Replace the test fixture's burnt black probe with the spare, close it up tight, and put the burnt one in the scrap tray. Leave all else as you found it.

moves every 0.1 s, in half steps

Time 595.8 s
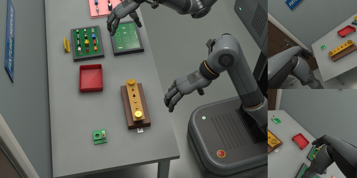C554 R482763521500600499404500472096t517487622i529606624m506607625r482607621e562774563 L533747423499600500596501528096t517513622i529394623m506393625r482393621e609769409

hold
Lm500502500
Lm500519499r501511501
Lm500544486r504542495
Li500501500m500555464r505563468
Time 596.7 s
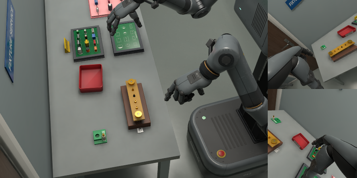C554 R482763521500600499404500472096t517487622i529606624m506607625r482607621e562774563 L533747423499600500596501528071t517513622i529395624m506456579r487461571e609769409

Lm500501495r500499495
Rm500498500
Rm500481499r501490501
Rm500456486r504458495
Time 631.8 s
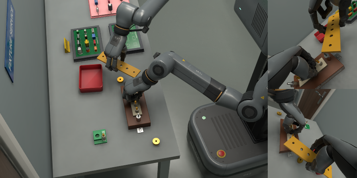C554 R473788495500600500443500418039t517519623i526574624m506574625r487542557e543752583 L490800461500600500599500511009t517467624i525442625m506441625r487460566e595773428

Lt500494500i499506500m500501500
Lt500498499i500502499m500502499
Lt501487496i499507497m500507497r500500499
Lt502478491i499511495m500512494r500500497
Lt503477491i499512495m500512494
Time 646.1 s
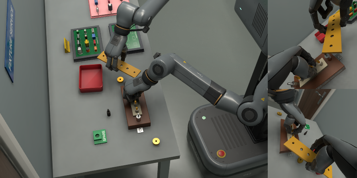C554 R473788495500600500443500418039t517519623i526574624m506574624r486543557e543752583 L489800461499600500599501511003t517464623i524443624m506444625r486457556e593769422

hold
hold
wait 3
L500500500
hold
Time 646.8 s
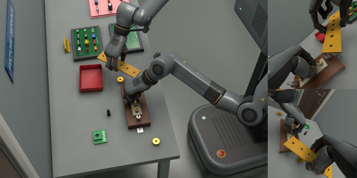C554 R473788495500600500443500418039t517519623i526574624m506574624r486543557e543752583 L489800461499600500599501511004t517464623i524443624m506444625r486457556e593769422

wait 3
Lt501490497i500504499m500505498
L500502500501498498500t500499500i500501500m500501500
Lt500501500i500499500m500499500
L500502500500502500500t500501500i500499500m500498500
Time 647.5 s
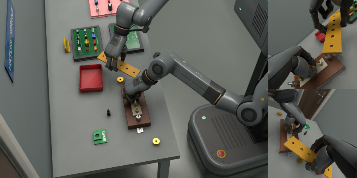C554 R473788495500600500443500418039t517519623i526574624m506574624r486543557e543752583 L489800461500600500599500512006t517466624i525442624m506443625r486457556e592769422

Lt500501500i500498500m500498500
L500498500t500502500i500497500m500497500
L500484500t500508499i501491500m500489499r500501504
Rt501519496 L500468500t500514499i501486500m500485499r500501505
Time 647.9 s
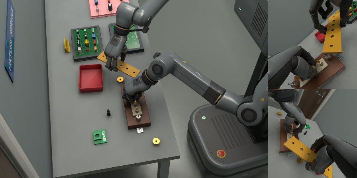C554 R473788495500600500443500418039t517519623i526574624m506574624r486543557e543752583 L489799461500600500599500511014t517469624i525437624m506438625r486458557e592769422

L500454500t500513500i501487501m500486500r500501505
R503498497500502500500 L501448496i501493500m500493500r500501505
R508498482500512500500 L508450484r500501505
R517500463500526500500 L517462468t500501500r500501504
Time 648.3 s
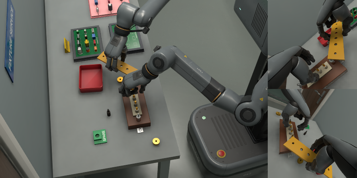C554 R474788493501600500440500420039t517519623i526574624m506574624r486543557e543753582 L490789460499600500599501510039t517481624i526426624m506425625r487459564e591768420

R523498451499534502500 L528480442
R525496445499536502500 L538492424
R525496445499536502500 L544498414
R525498445502536501500 L544500414
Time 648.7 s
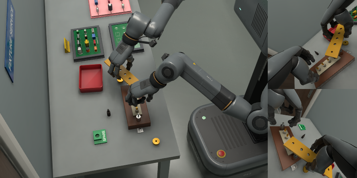C554 R478788484500600500424500435039t516519623i526574624m506574624r486543557e544758573 L496786447499600500599501511040t517482624i526425624m506425624r487460566e600768412

R524498447502536501500 L544502414
R524498447499538502500 L544502414e562490456
R524498447499538502500 L544502416
R525498445500536500500 L542500419
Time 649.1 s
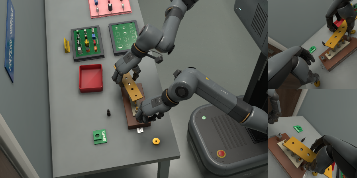C554 R484788471500600500407500463039t516519623i526574624m506574624r486543557e544762559 L507786426499600500599501510040t517482624i526425624m506425624r487460566e614767403

R525500445500532500500 L535500434
R524504447499528502500 L525500451
R522514455499518502500 L513500473
R516522465
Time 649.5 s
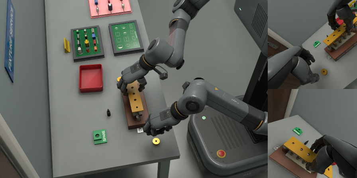C554 R488789460500600500402500481039t516519623i526574624m506574624r486543557e546763546 L512786415499600500599501510040t517482624i526425624m506425624r487460566e622765399

R508518482
hold
hold
hold
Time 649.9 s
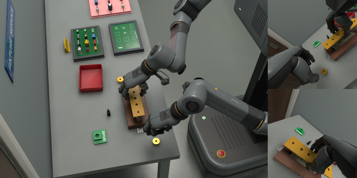C554 R490792457500600500402500482039t516519623i526574624m506574624r486543557e546764544 L512786415500600500599500510040t517482624i526425624m506425624r487460566e621765399

R502500501
R500502500
R501506498
R501508498
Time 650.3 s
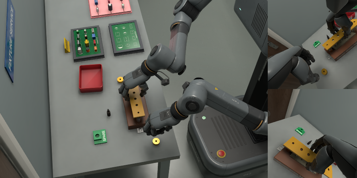C554 R490793457500600500402500482039t516519623i526574624m506574624r486543557e546764544 L512786415500600500599500510040t517482624i526425624m506425624r487460566e621765399

R502510501
R502510501
R500510500
R500508500
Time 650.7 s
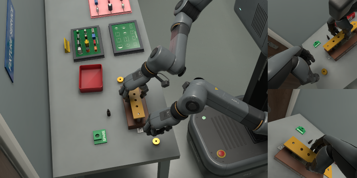C554 R490795457500600500402500482039t516519623i526574624m506574624r486543557e547764545 L512786415500600500599500510040t517482624i526425624m506425624r487460566e621765399

R500508500
R500508500
R500510500e497496503
R500510500
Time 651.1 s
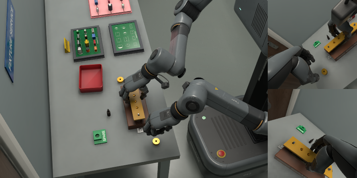C554 R490798457500600500402500482039t516519623i526574624m506574624r486543557e547764545 L512786415500600500599500510040t517482624i526425624m506425624r487460566e621765399

R500508500
R502510501
R502510501
hold
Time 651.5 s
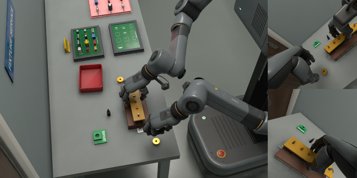C554 R490799457500600499402500482039t516519623i526574624m506575624r486543557e547764545 L513786415500600500599500510040t517482624i526425624m506425624r487460566e622765400

R500498500
hold
R500500500
hold
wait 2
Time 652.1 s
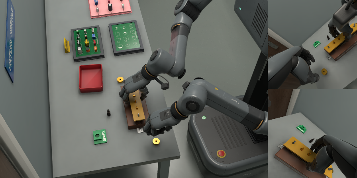C554 R490799457500600500402500482039t516519623i526574624m506575624r486543557e547764545 L512786415500600500599500510040t517482624i526425624m506425624r487460566e622765400

Rt502514498i500493499m500493498
R500500500500498500500t501504500i500498500m500498500
Rt500499500i500501500m500501500
R502500501500502500500t500499500i500501500m500502500
Rt500499500i500502500m500502500
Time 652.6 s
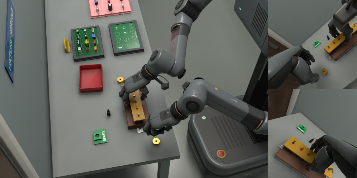C554 R490799457500600500402500482042t516517624i526576625m506576625r486543557e547764545 L512786415500600500599500510040t517482624i526425624m506425624r487460566e622765400

R500500500t500498500i500502500m500502500
R500492500t500493500i501506500m500506500r500499502
R500482500r500499505
R500468500r500499505
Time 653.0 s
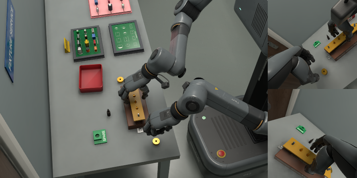C554 R490797457500600500402500483053t516512624i527581625m506582625r487542559e547764545 L512786415500600500599500510040t517482624i526425624m506425624r487460566e622765399

R500458500r500499505
R500456500r500499505
R500464500r500499504
R500478500
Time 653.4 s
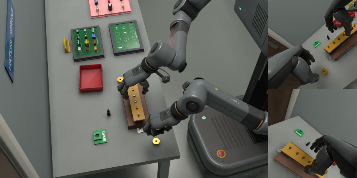C554 R490788457500600499402500482056t516510624i527582625m506583625r487541566e546763544 L512786415500600500599500510040t517482624i526425624m506425624r487460566e622765399

hold
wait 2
Lt500501500i500498501
Lt500507501i501491502m500508497
Lt500518501i502480502m500522480
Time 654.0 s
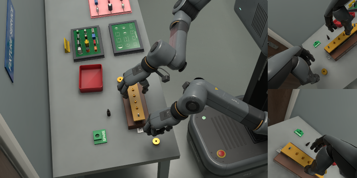C554 R490788457500600500402500482056t516510624i527582625m506583625r487541566e545762544 L512786415500600500599500510042t517483624i526422626m506427624r487460566e622765399

Lt500526499i502475499m500529462
Lt500524497i502480497m500520458
Lm500507474
Lm500501489
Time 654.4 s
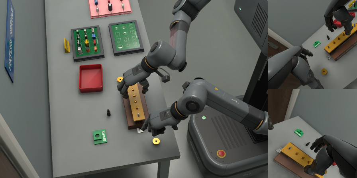C554 R490788457500600500402500482056t516510624i527582625m506583625r487541566e545762544 L512786415500600500599500510069t516511622i529396624m506456579r487460566e622765399

Lm500500496
hold
Ri500502500
Rt501495500i501507501m500490497
Rt500486500i501515501m500471481
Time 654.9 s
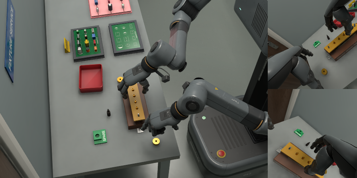C554 R490788457500600500402500482058t517508624i527588625m506576622r487541566e545762544 L512786415500600500599500510071t516513622i529395624m506456575r487460566e622765399

Rt500480499i502518499m500465463
Rt500482498i501514498m500475460
Rm500490475
Rm500497490
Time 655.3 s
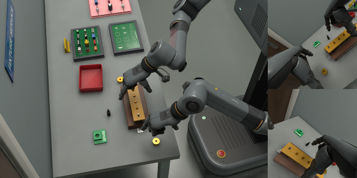C554 R490788457500600500402500482070t517488622i529605624m506544581r487541566e545762544 L512786415500600500599500510071t516513622i529395624m506456575r487460566e622765399

Ri500501500m500499494
hold
R498500506t500505501i499490501 L498500499t500495502i499505501
R493500514t500511502i499488502 L496502501t500489502i499511501
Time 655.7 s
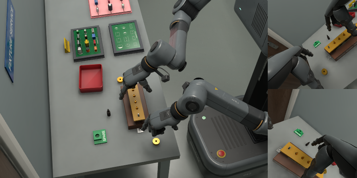C554 R490788457500600500402500482066t517489622i528599625m506543575r487541566e545763544 L512786415500600500599500510067t516511623i529399625m506456575r487460566e621765399

R486500529500496500500t500514502i499489501 L494504500t500489502i499511501
R481500542500492500500t500512501i499489500 L492506499t500489500i499512500
R478502552500486500500t500507500i499490499 L493510502t500489500i499512500
R475502555500480500500i499491499e496496562 L493514502t500490500i499511500
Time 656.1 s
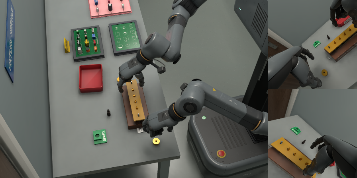C554 R485788467500600500403499475044t517504625i527585625m506543575r487541566e545763552 L511788415500600500599500510043t517495624i527415625m506456575r487460566e620765400

R474502557500478500500t500503498e495492564 L494518500t500488500i499510500
R473500554499478502500t500509499i500494500 L496522499i499505500
R475500555499476502500t500511500i500495500 L498524499499500502500t500498500i499504500
R475502555500476500500t500504500i500495500m500500499 L498526499499500504500t500499500
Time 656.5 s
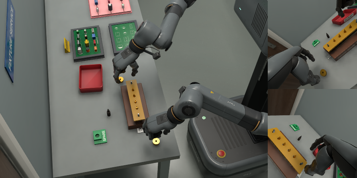C554 R480788479498600499409498458032t517512623i526578625m506543575r487541566e545762565 L510793415499600499599501510031t517487624i526422625m506456575r487460566e621766401

R475504555498478499500i500499500 L500526500t500499500i500501500
R476508553497480501500t500502500 L502526501499500502500t500497500
R478516547499480502500t500503500 L500522500501500503500t501497499i500505499
R483530538500480500500i500497500 L500520500501500503500t500499500i500500499
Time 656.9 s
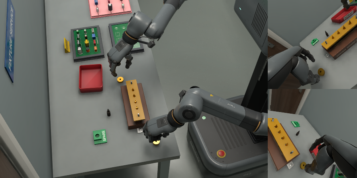C554 R475790490497600498417497444030t517514623i526577625m506543574r487541566e547759576 L509798415497600500599503510027t517484623i526425625m506456575r487460566e623767402

R487540527500480500500t500510499i499489499m500500498r500500498 L500518500499500502500i500499500
R492550516499480502500t500503500i500498500m500501500r500500501 L500514500499500502500
R497548508499482502500t500499500i500504500 L500512500
R501538504500486500500m500500502 L502510501499500502500
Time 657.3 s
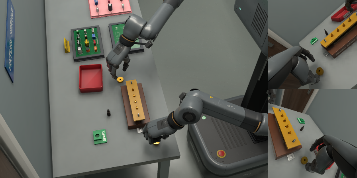C554 R473799492497600498425496434024t517518623i526574624m506544574r487541567e548759580 L509801415496600499599504510029t517485624i526423625m506456575r487460566e624768403

R499522502500492500500 L502506501
R500510500 L500502500
hold
hold
hold
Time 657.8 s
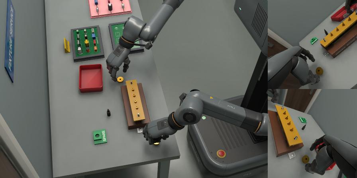C554 R473802493497600498427496432028t517516623i526577624m506544575r487541567e549759580 L509802415495600499599505510029t517485624i526423625m506456575r487460566e624768404

R500508500t500506500i500496500 L500510500t500495500i500505500
R500518500500498500500 L501520498
R498528499i500496500 L501528498t500495500i500505500
R498528499t500504500i500497500 L501528498t500495500i500505500
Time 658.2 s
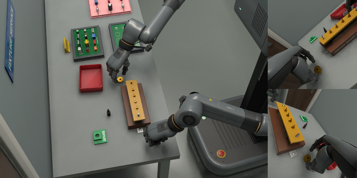C554 R473807493497600498428496431021t517521623i526573624m506544575r487541567e549760580 L509806415496600499599505510021t517480624i526428625m506456575r487460566e625769404

R500522500t500503500i500497500 L502524501t500495500i500505500
R501514498t500503500i500497500 L502516501t500495500i500505500
R500510500t500503500i500497500 L500512500t500495500i500505500
R500510500t500503500i500497500 L500510500t500495500i500505500
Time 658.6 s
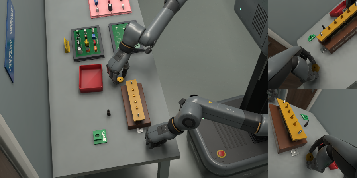C554 R473810493497600498428496431015t517525623i526569624m506544575r487541567e550761579 L509810415496600499599505510013t517475624i525434625m506456575r487460566e625769405

Rt500504500i500497500 Lt500500499i499505500
Rt500501500i500497500 Lt501495499i500504499
Rt500498500i500497500 L500504500t501487497i499511496m500500497r500500498
Rt500498500i500497500 Lt502480494i499517493r500500497
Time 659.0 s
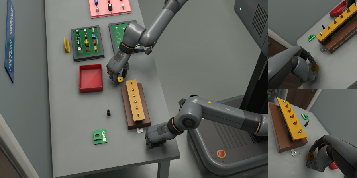C554 R473811492497600497428496431014t517525624i525566625m506544575r487541567e550761579 L509810415495600499599505510011t516474624i525437625m506456573r487460565e625769406

Rt501507499i500495499m500500499r500500499 Lt502479494i498517493m500500497
Rt501515497i499489497m500500497r500500497 Lt503479494i498518493m500500497r500500497
Rt502521494i499484494 Lm500500497r500500497
Rt502518495m500500497r500500497 Lt505480494m500500497r500500497
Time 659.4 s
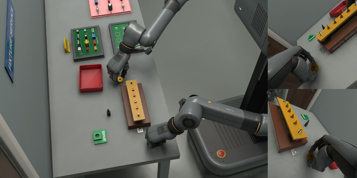C554 R473811493497600497428496431009t515528623i525565624m506544572r487541564e550761579 L509810415496600499599505510010t514473623i525437624m506456569r487460561e625770406

Rt503518495i498482494m500500497r500500497 Lm500500497r500500497
Rt504518495m500500497r500500497
Rm500500497r500500497 Lm500500497r500499497
Rm500500497r500500497
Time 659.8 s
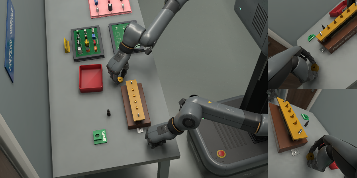C554 R473811492497600497428496431009t515528623i525564624m506544569r487541561e550761579 L510810415496600499599505510010t515473623i525437624m506456567r487459559e625770406

Lm500500497
Rt505519495m500500497r500501497 Lm500499498r500499499
R500498500 L500498500
R500488500 L500486500
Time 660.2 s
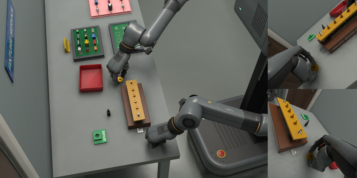C554 R473810492497600498428496431009t515528623i525565625m506544565r487542557e550761579 L510810415496600499599504510010t515473623i525437624m506455564r487458557e625770406

R500474500m500501498r500501499 L498468499
R499450502500498500500 L498438499t506480494r500499500
R500430500500494500500 L497418501
R504420495500488500500 L492412512
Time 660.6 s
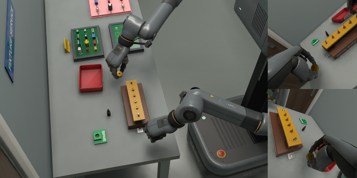C554 R473799492497600497430496429010t515528623i525565625m506545564r486543557e548758581 L509796415495600499599505510010t516473623i525436624m506455564r486457557e624768403

R511422487500482500500t506518494e473466512 L482420523
R522436474500482500500 L466444543
R533458460501482498500 L452472562
R543482447501482498500 L444490572
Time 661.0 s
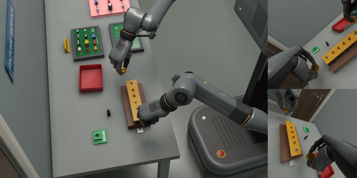C554 R477787487497600497439496421010t516528623i525565625m506545564r486543557e543753581 L503786424495600499599505510011t516473623i525436624m506455564r486457557e612767404

R547498442500482500500 L443500574
R539514454498486499500 L457512557
R524518474498492499500 L475520536
R512514489 L490516518
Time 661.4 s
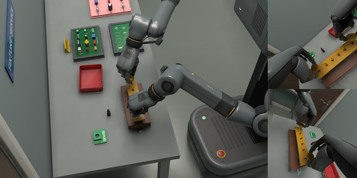C554 R486789477498600496448496415010t517528623i525565625m506545564r486543557e543755577 L493789436496600499599504510011t516473623i525436624m506455564r486457557e602768410

R503506497
hold
R500500500 L501500498
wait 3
L500500500
hold
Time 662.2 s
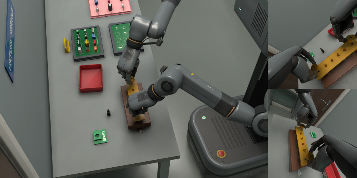C554 R486790477498600496447496415010t517528623i525565625m506545564r486543557e543755577 L493790436495600499599505510011t516473623i525436624m506455564r486457557e601768411

L500500500
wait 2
R500500500 L503502499
R499504502 L503504499t506480495i498519493
R500508500 L503506499
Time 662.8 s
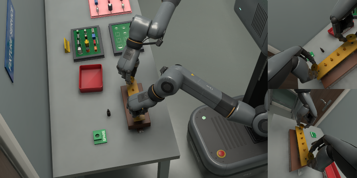C554 R485790477498600496447496415010t517528623i525565625m506545564r486543557e543756577 L493790436495600499599505510011t517473623i525436625m506455564r486457557e602768411

R500510500 L503510499
R502510501 L503512499
R502510501 L500510500
R500510500 L500510500
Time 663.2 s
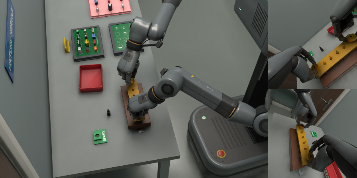C554 R485793477498600496447496415010t517528623i525565625m506545564r486543557e544756577 L493793436495600499599505510011t517473624i525436625m506455564r486457557e603769411

R500510500 L500510500
R502508501 L500508500
hold
hold
